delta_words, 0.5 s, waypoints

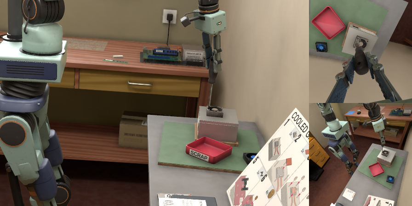R 230 432 1640, 21 97 14, -53 -1 85, 30. Base. Camera 708, 3 34 94, 100 -8 0

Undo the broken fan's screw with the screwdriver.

R right 5 down 1 near 3 ccw 64 close 29 B500500500
